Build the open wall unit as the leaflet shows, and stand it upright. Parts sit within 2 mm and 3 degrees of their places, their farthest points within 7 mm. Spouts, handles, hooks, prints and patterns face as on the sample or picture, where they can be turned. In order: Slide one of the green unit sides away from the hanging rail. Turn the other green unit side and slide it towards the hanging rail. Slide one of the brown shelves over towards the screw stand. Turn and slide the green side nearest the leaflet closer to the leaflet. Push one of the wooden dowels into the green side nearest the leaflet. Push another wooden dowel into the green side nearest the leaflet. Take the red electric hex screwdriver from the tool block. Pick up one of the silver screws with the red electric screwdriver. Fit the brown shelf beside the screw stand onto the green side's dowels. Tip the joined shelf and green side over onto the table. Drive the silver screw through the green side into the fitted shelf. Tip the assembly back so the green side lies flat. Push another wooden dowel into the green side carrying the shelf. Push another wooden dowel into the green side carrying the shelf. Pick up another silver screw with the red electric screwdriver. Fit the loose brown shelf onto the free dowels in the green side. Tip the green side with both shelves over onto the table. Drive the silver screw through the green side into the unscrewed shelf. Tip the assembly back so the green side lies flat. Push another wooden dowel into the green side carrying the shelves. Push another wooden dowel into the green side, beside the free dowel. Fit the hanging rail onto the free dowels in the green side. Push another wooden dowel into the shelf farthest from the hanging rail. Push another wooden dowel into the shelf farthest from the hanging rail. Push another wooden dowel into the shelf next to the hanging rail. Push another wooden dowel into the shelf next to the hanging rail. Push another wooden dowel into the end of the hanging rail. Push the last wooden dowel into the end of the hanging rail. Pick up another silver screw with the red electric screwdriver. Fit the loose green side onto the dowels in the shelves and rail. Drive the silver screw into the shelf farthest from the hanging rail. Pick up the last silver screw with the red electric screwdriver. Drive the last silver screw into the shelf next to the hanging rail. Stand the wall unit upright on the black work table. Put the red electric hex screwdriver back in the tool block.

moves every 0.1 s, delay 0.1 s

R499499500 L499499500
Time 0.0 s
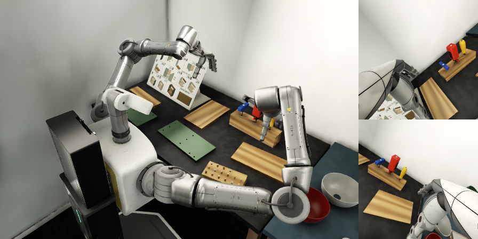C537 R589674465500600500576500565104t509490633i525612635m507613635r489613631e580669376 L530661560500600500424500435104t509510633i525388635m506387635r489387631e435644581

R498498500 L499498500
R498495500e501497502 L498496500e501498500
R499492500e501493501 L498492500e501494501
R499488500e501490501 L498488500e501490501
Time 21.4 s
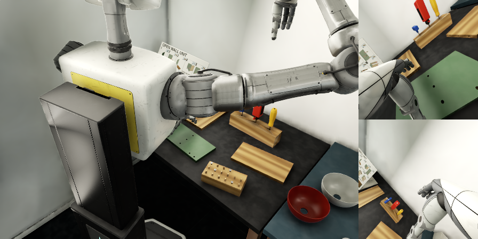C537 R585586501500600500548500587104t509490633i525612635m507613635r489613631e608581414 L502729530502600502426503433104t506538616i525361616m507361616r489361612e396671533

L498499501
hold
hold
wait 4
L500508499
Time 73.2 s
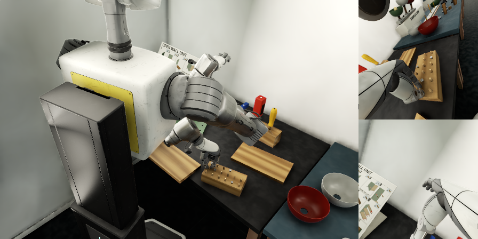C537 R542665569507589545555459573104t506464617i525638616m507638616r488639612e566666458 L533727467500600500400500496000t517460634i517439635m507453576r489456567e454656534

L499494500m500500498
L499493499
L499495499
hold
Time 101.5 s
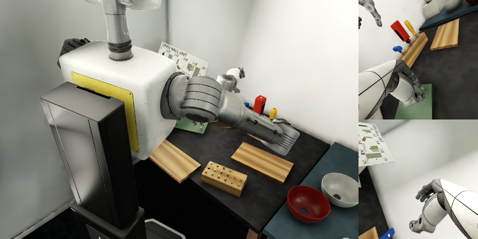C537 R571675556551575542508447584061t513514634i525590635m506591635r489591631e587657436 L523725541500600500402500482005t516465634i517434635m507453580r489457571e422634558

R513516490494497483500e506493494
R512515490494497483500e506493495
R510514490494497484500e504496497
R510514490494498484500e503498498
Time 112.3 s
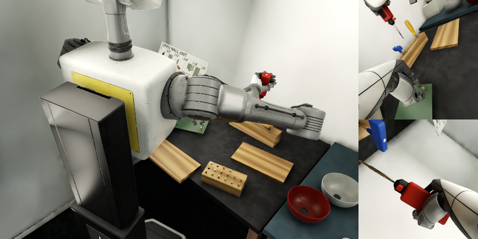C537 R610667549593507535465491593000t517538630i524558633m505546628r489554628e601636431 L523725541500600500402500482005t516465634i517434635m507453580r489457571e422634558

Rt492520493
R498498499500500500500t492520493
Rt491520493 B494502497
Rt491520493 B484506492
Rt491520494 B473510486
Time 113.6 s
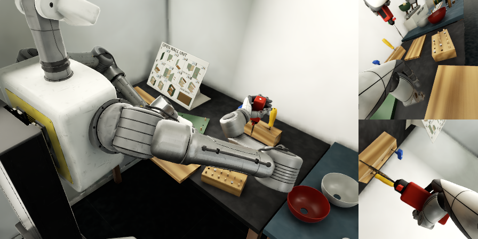C537 R591666492598506519482491598000t517538630i524558633m505546628r489553628e565636380 L504725499500600500400500499005t516465634i517434635m507453580r489457571e408634534

Rt491520494 B451519473
Rt491520493m501498499 B458516477
Rt491521493 B466513482
Rt491521493 B476509487
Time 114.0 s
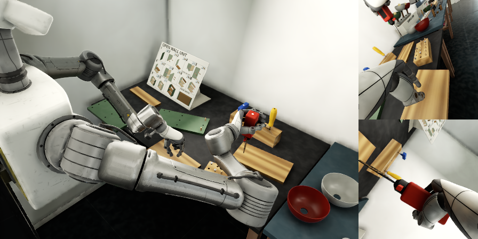C537 R579666467599506511489491599000t517538630i524558633m506546628r489554628e543636356 L493725481500600500400500507005t516465634i517434635m507453580r489457571e400634522

Rt491521493m499501500 B488504493
Rt491521493
Rt491521493m499500500
Rt490521492m500502502
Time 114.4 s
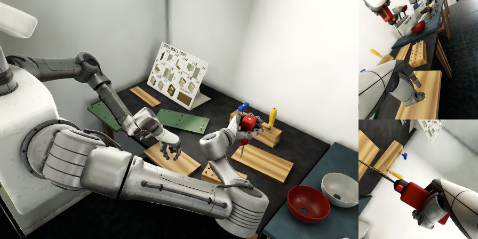C537 R576667462599507509491491599000t517538630i524558633m505547628r489554628e536636350 L490725477500600500400500508005t516465634i517434635m507453580r489457571e397634519

Rt490521492
Rt490521493
Rt490520494
Rt490520493
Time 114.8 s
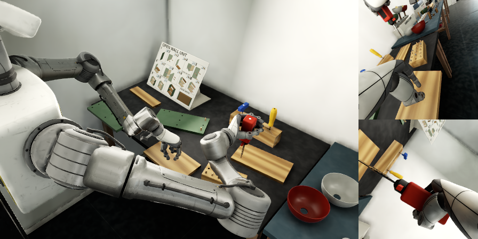C537 R576666461599506509491491599000t517539629i524558633m506549630r489554628e536636349 L490725476500600500400500508005t516465634i517434635m507453580r489457571e397634519

Rt490520493
Rt490521493
Rt490520493
R495501500499501500500t490520493
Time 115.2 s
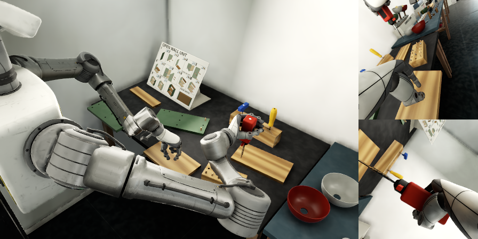C537 R577667462599507509491491599000t517538630i524558633m506549630r489554628e536636350 L491725477500600500400500508005t516465634i517434635m507453580r489457571e397634519

R491507501498502501500t490520493
R486516504497504501500t490520493
R480524506496505501500t490520493
R481525505496505501500t490520493
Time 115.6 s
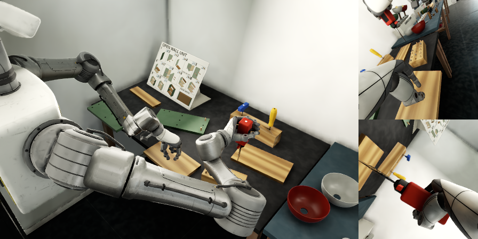C537 R573672462600507505495494600000t517539629i524558633m506549630r489554628e535639352 L490725477500600500400500508005t516465634i517434635m507453580r489457571e397634519

R487521503497503501500t490520493
R493516501499502501500t490520493e495509510
R497511500t490520493
R499507499500500500500t490520493
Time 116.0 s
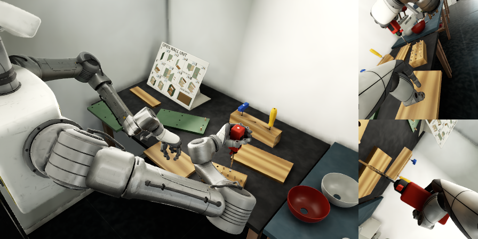C537 R568682463600508500500498600000t517539629i524558633m506549630r489554628e531646357 L490725477500600500400500508005t516465634i517434635m507453580r489457571e397634519

R498506500t490520493
R498502500t490520493
Rt490520493
R499498499t490520493
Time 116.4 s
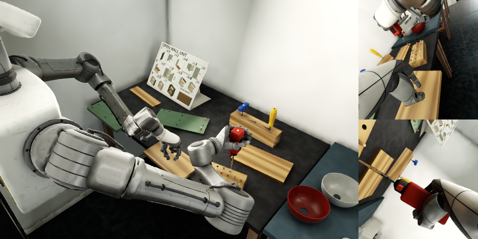C537 R568684464600508501500498600000t517539629i524558633m506549630r489554628e531648358 L490725477500600500400500508005t516465634i517434635m507453580r489457571e397634519

Rt490520493
Rt490520493
Rt490520493
R498499500t490520493
R498501501499500501500t490520493
R498504502t490520493
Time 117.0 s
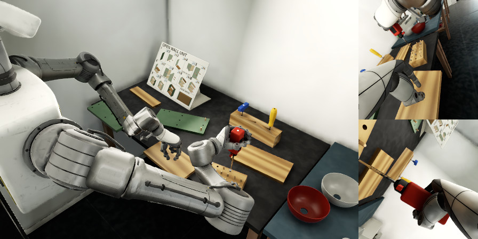C537 R568684463600508501500498600000t517539629i524558633m506549630r489554628e531648358 L490725477500600500400500508005t516465634i517434635m507453580r489457571e397634519

R498504502500500501500t490520493
R498503500t490520493
R499502500t490520493
R499501500t490520493
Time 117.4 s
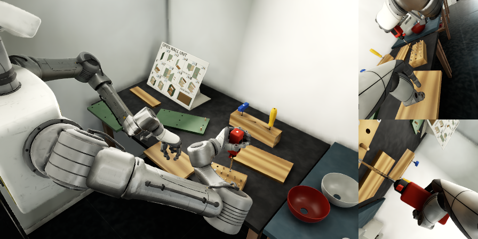C537 R568687464600508500500498600000t517539629i524558633m506549630r489554628e530649359 L490725477500600500400500508005t516465634i517434635m507453580r489457571e397634519

R498501500t490520493
Rt490520493
R498499499t490520493
R498498498t490520493
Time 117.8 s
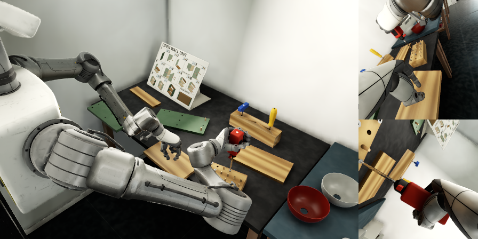C537 R568687464600509500500498600000t517539629i524558633m506549630r489554628e530650359 L490725477500600500400500508005t516465634i517434635m507453580r489457571e397634519

R499498498t490520494
R501498499t490520494
R501498500t490520493
R499499501t490521493
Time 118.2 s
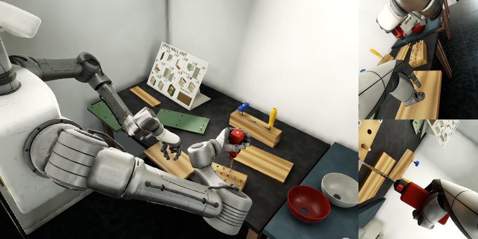C537 R568687464600509500500498600000t517538630i524558633m506549630r489554628e530649359 L490725477500600500400500508005t516465634i517434635m507453580r489457571e397634519

R498500501t490521493
R497502500t490521493
Rt490521493
R498503499t490521493
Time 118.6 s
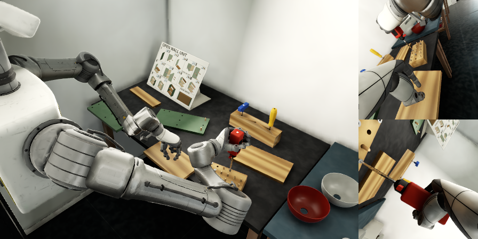C537 R568687464600509500500498600000t517538630i524558633m506549630r489554628e530650359 L490725477500600500400500508005t516465634i517434635m507453580r489457571e397634519

Rt490521493
Rt490521493
R499500499t490521493
R499496499t490521493
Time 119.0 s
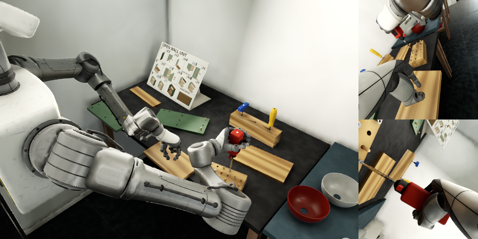C537 R568688464600510501500498600000t517538630i524558633m506549630r489554628e530650359 L490725477500600500400500508005t516465634i517434635m507453580r489457571e397634519

R499492499t490521493
R499488499t490521493
R498483499t490521493e505491502
R498480500t490521493
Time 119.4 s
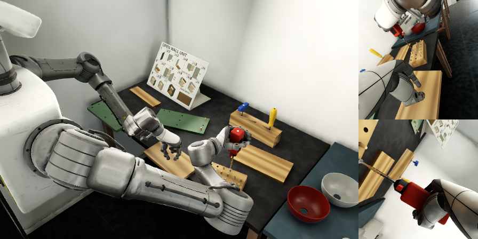C537 R568685464600509500500498600000t517538630i524558633m506549630r489554628e530649358 L490725477500600500400500508005t516465634i517434635m507453580r489457571e397634519

R499478500t490521493
R499479500t490521493
R499482500t490521493
R499486500t490521493
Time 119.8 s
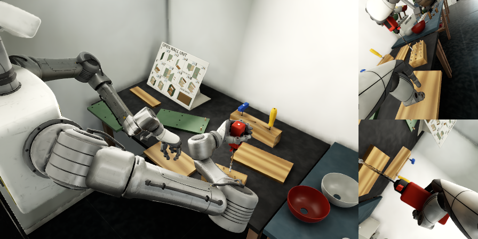C537 R568676464600509501500498600000t517538630i524558633m506549630r489554628e532645357 L490725477500600500400500508005t516465634i517434635m507453580r489457571e397634519

R498491500t490521493
Rt490521493
Rt490521493
Rt490521493
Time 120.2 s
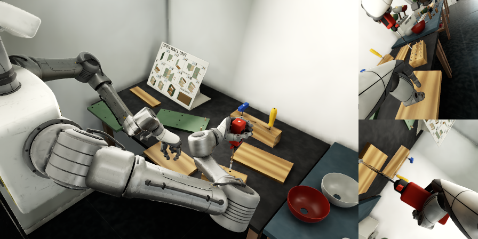C537 R568674464600509500500498600000t517538630i524558633m506549630r489554628e533643357 L490725477500600500400500508005t516465634i517434635m507453580r489457571e397634519

Rt490521493r500497499
Rt490521493 Lt499505501i500493502m499500505r500500501
Rt490521493 Lt497519503i499478503m499496522r500502514
Rt490521493 Lt494533502i502466502m498473545r498489542
Rt490521493 Lt494537498i505467498m499450546r498458556
Rt490521493 Lt496526496i506477496m500441528r498433541
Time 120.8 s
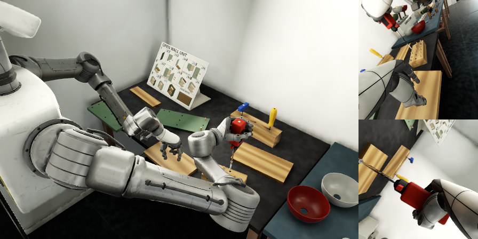C537 R568674464600509500500498600000t517538630i524558633m506549630r489554628e533643357 L490725477500600500400500508039t513484637i517410639m505447607r489458591e397634519

Rt490521493 Li506489497m502466508r501444515
Rt490521493 Lm501482500
Rt490521493 Lr501491498
Rt490521493 L498499500t500498500i501497499m500503500r501500499
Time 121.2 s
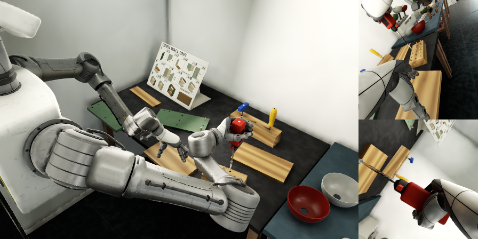C537 R568674464600509500500498600000t517538630i524558633m506549630r489554628e533643357 L490725477500600500400500508101t509509633i524392636m506392635r488390632e397634519

Rt490521492 L493500499503502500500t501494501i500500499m500510500r500505500
Rt490521492 L487501498505504500500t501491500i500504499m500512500r500508500
Rt490521493i498489495 L479502498508507500500t502490500i500506499m500511500r500510500
Rt490519493 L473504498511509499500t502490500i500505498m500510500r500510500
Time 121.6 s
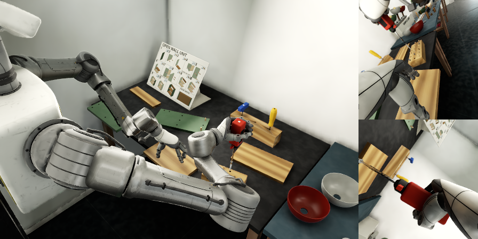C537 R568674464600509501500498600000t517539629i524558633m506549630r489554628e533643357 L488725477500600504401499511091t510503634i524395637m506398635r489393631e396634519

Rt490520494r501496498 L469505497513510499500t502490500i500505499m500511500r500510500
Rt490520493i499491497 L466506497514511500500t502490500i500507500m500511500r500510500
Rt490520493 L467506497515512501500t502490500i500510500m500511500r500511500e494497503
R499498499t490521493r500499500 L469506498515512501500t502490500i500511500m500505500r500511500e497497502
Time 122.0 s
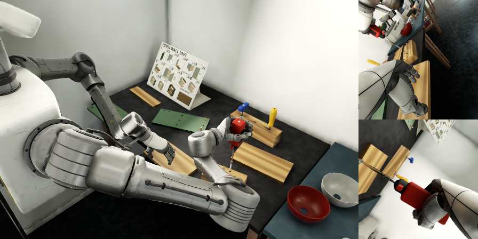C537 R568674464600509501500498600000t517539629i523556631m506549630r489553628e533643357 L475727476503597522403497526066t512490634i524403635m506412635r489407631e390635521

Rt490520493 L472506498515511501500t501497500i500511500m500503500r500505500e499498501
Rt490520493 L475506498515511501500t500497500i500505500r500504500
Rt490520493r500497499 L478505498515512502500t500497500i500505500
Rt490520493 L480506499515512502500r500502500
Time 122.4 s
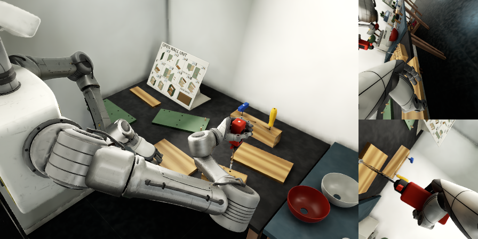C537 R568674464600509500500498600000t517539629i523557632m506549630r489554628e533643357 L463730476507590543409488541049t513483634i524416635m506419635r489416631e388635522

Rt490520493 L483506499514511502500t500498500m500501500
Rt490520493 L486505499514511503500t500497500i500502500m500502500
Rt490520493 L488505500515511503500t500500501i500501500m501500500
Rt490520493 L490506501515511503500t500500501e511505494
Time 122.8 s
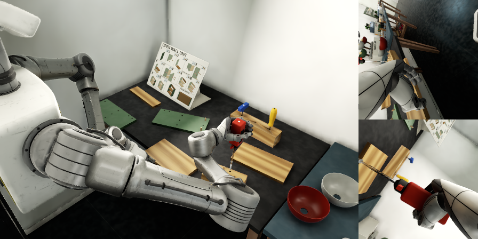C537 R568674464600509500500498600000t517539629i523557632m506549630r489554628e533643357 L456732476514579560418474552043t514479634i524420635m506420635r489418631e391635521

Rt490520493 L491506501515511504500i500499500m500499500e506509494
Rt490520493 L492505500515511504500e501514493
Rt490520493 L495505500515510504500t500500499e501515492
Rt490520493 L497505499515510504500e502515492
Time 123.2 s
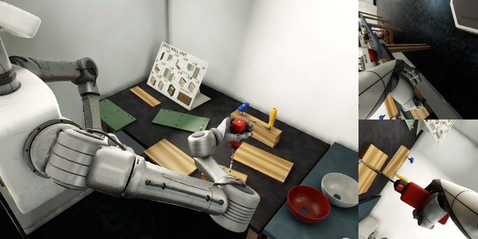C537 R568674464600509501500498600000t517539629i523557632m506549630r489554628e533643357 L453734477521564574430458557044t514479635i524419635m506419635r489418631e393639518

Rt490520493 L499505498515511504500e503514491
Rt490520493 L500505498515511505500e508510491
Rt490520493 L502504498514510506500e507512490
Rt490520493 L504504498514510506500e508511490
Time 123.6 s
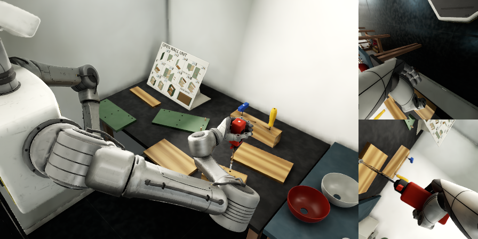C537 R568674464600509500500498600000t517539629i523557632m506549630r489554628e533643357 L453736477530548582443440556044t514479634i524419635m506419635r489418631e395645514

Rt490520493 L505504498514510506500e511509489
Rt490520493i499491497 L506503496514510506500e508512488
Rt490520493r500496498 L507503496515510506500e511510488
Rt490520493 L508503496515510506500e511510487
